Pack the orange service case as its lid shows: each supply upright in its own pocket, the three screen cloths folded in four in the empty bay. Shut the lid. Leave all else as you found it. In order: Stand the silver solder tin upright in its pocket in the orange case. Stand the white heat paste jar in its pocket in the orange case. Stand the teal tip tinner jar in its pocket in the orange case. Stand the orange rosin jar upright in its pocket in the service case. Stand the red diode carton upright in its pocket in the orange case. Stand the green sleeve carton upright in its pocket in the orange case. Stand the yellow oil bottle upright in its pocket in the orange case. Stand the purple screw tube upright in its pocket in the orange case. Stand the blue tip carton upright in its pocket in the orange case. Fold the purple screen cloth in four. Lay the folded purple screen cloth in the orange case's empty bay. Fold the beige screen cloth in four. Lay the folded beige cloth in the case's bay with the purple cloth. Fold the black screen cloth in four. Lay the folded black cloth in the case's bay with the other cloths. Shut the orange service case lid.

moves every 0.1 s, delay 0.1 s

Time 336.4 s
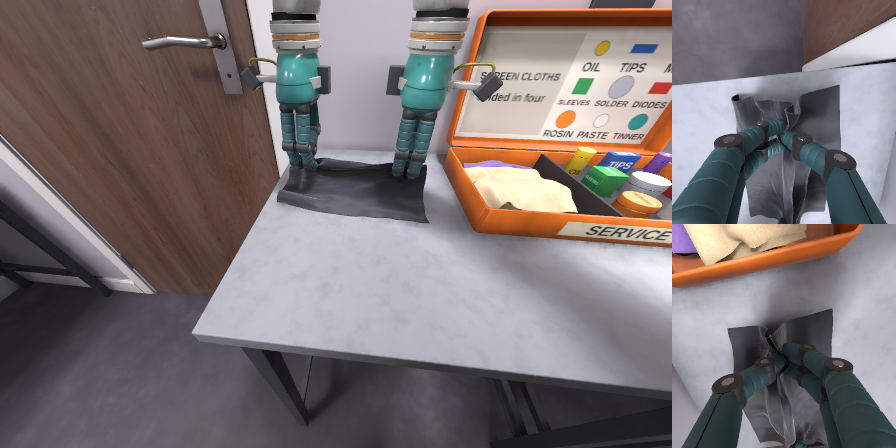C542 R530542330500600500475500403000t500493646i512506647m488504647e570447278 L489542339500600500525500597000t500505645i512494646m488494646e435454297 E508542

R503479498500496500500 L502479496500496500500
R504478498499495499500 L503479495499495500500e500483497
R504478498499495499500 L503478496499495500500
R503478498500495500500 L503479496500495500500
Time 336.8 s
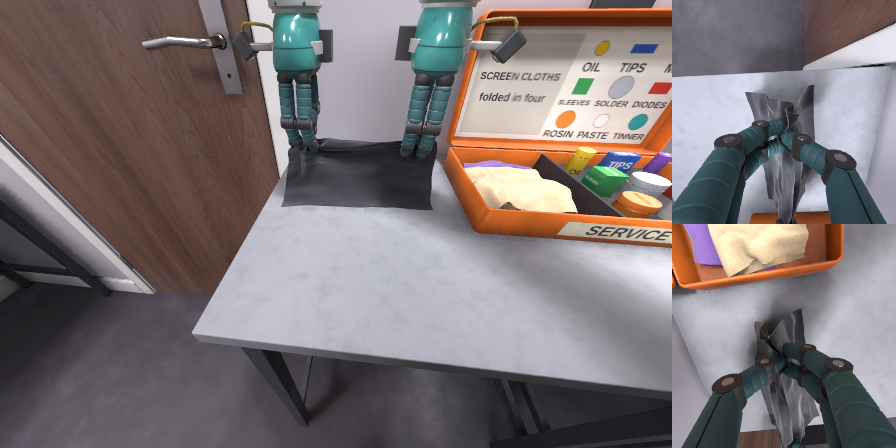C542 R531532329500600500481500402000t500493646i512506647m488504647e573441276 L490533337500600500519500598000t500505645i512494646m488494646e434447295 E508542

R503483497500496500500 L502484496500496500500
R502487498500497500500 L502488497500497500500
L501494498
R500499500
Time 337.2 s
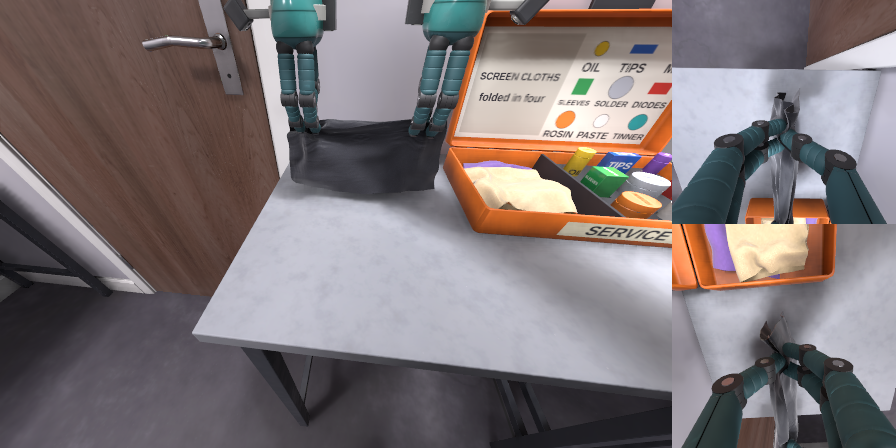C542 R532526328500600500486500401000t500493646i512506647m488504647e575437275 L491527336500600500514500599000t500505645i512494646m488494646e434443295 E508542

R500500500
hold
hold
hold
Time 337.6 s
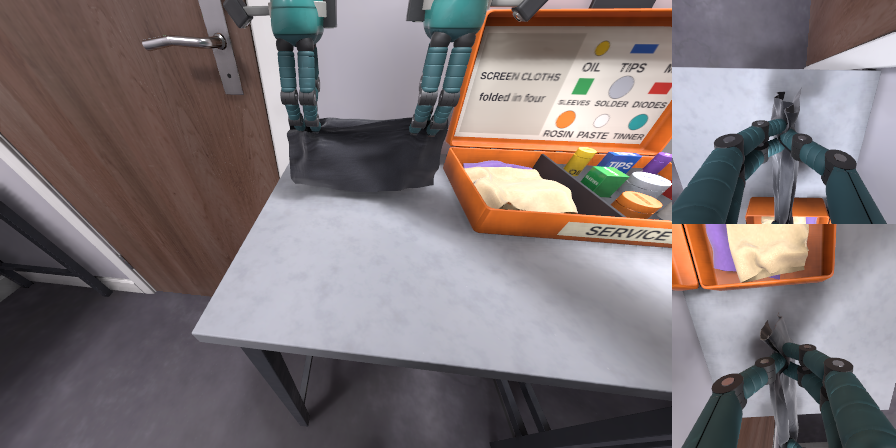C542 R532526328500600500486500401000t500493646i512506647m488504647e575437275 L491527336500600500514500599000t500505645i512494646m488494646e433443294 E508542

R500501500
hold
hold
hold
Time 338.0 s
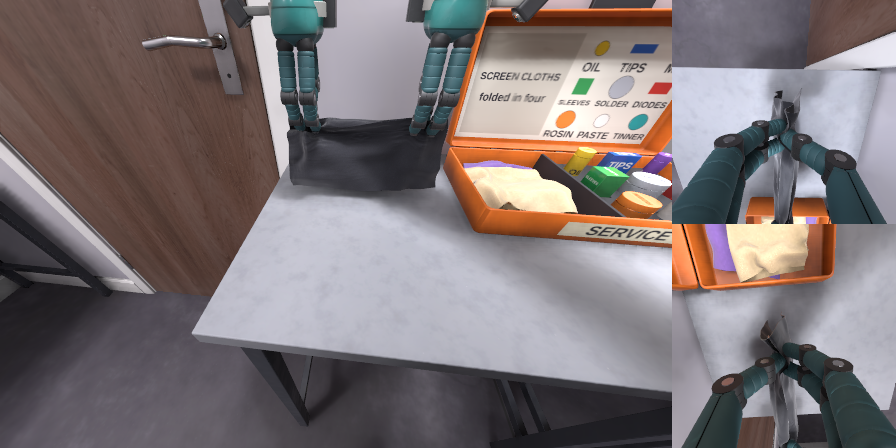C542 R532526328500600500486500401000t500493646i512506647m488504647e575437275 L491527336500600500514500599000t500505645i512494646m488494646e434443295 E508542

hold
hold
hold
hold
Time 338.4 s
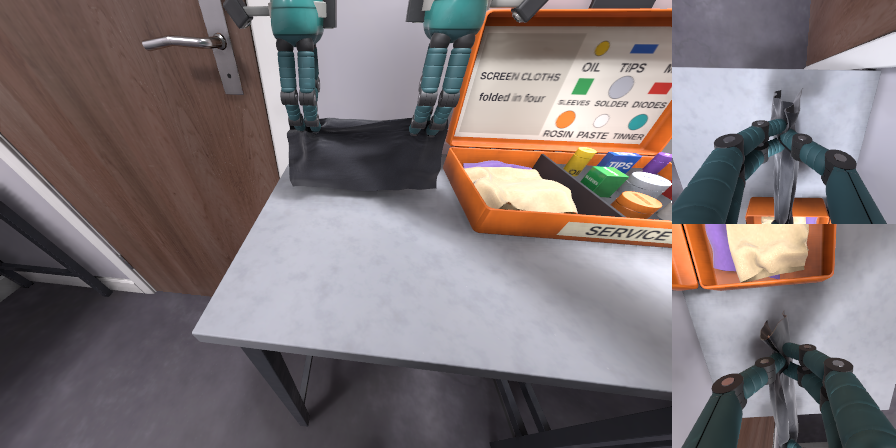C542 R532526328500600500486500401000t500493646i512506647m488504647e575437275 L491527336500600500514500599000t500505645i512494646m488494646e433443295 E508542

hold
hold
hold
R500503496 L499503497
R499507492e500497499 L499506492
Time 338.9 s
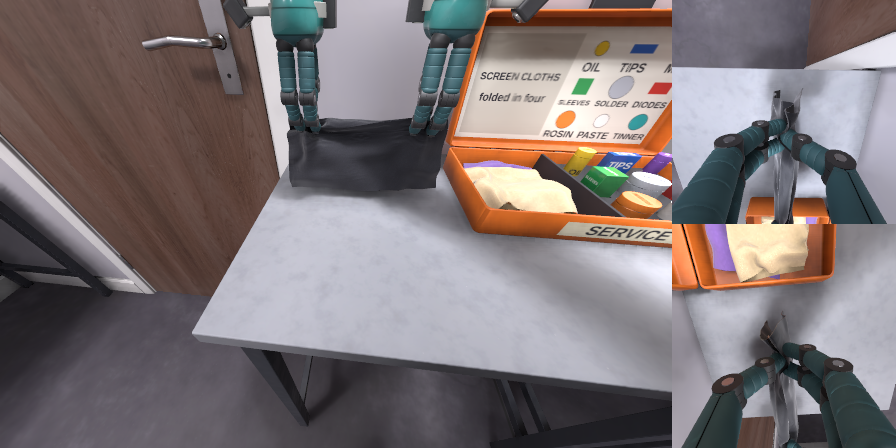C542 R532527328500600500486500401000t500493646i512506647m488504647e575437275 L491528335500600500515500599000t500505645i512494646m488494646e433443295 E508542

R498510487e501496498 L498510487
R497511483e503496498 L497511483
R498511481e504496498 L496511481
R498510480 L497509480
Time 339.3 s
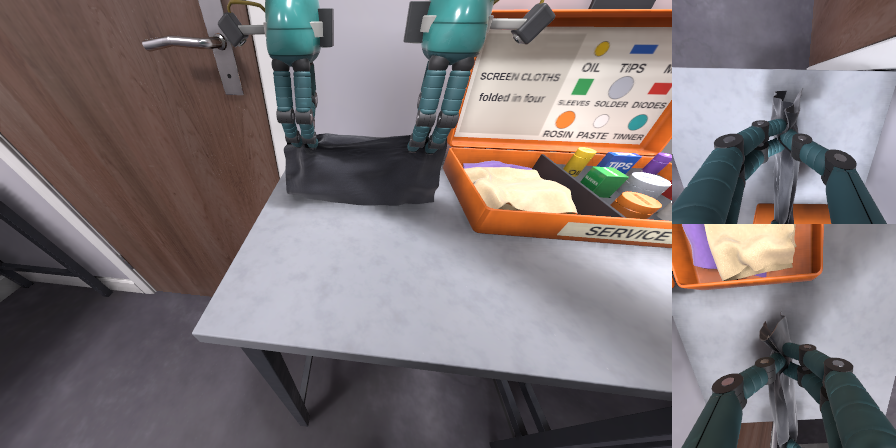C542 R531531321500600500486500401000t500493646i512506647m488504647e576436274 L489532328500600500515500599000t500505645i512494646m488494646e430443294 E508542

R498508480 L497508479
R497509479 L497509479
R497510479 L497510479
R497510479 L496510480
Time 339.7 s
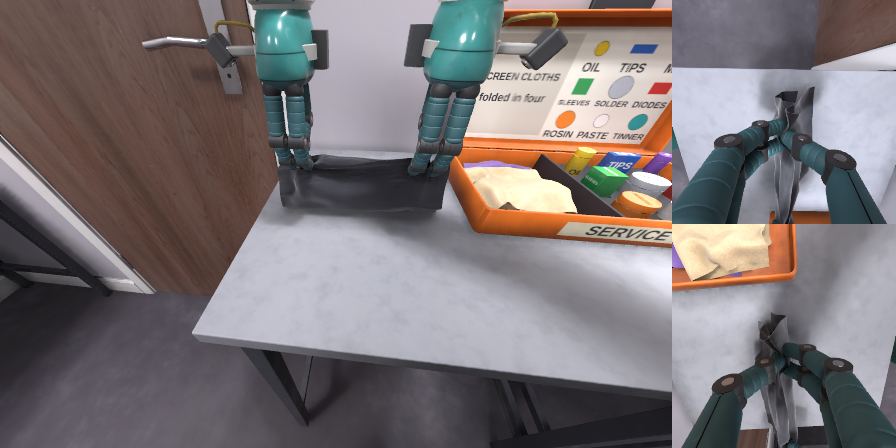C542 R530535312500600500485500401000t500493646i512506647m488504647e577433273 L488536319500600500515500599000t500505645i512494646m488494646e428442294 E508542

R497510480 L497510480
R498511481 L497511480
R498513481 L497512481
R497514482 L497514482
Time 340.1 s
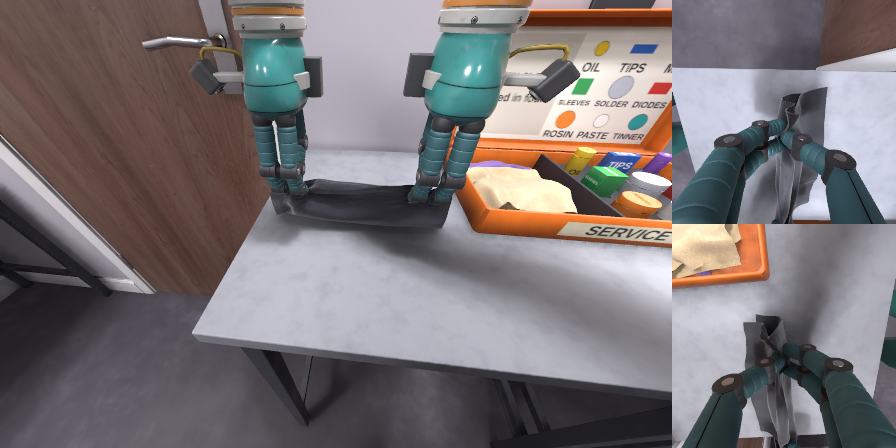C542 R529540303500600500485500401000t500493646i512506647m488504647e576433273 L487541311500600500515500599000t500505645i512494646m488494646e426442293 E508542

R497514482 L497514483
R498514482 L497515482
R498514483 L497515482
R498515483 L497514483
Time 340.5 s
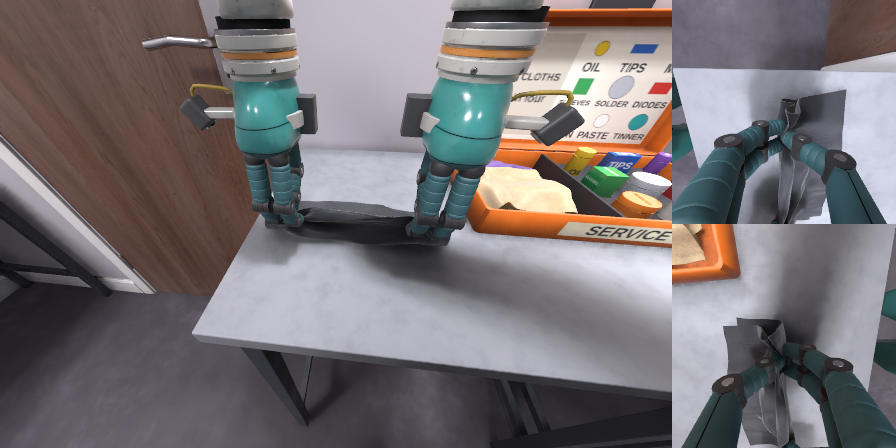C542 R528546296500600500485500401000t500493646i512506647m488504647e574433273 L486547303500600500515500599000t500505645i512494646m488494646e426444294 E508542

R498512486e492501502 L498511487e504502501
R499508490e493500501 L499508490
R499504495e497500500 L499504495
Re499500500
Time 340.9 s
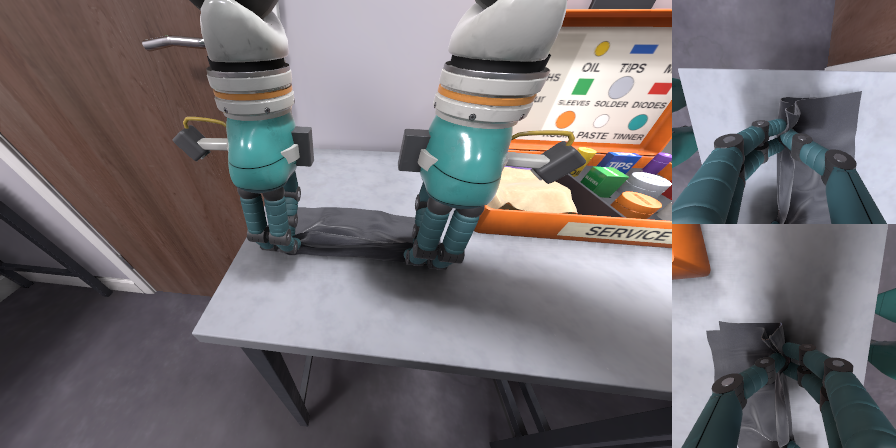C542 R527550291500600500485500401000t500493646i512506647m488504647e571434274 L485551299500600500515500599000t500505645i512494646m488494646e427445294 E508542

hold
hold
Ri500482491m500483491 L500500500t500480489i500516492
R500500499t500515491i500490494m500491494 L500500499t500489493i500509495m500508495
Rt500498497i500504498m500505498 Lt500504499i500495499m500495499
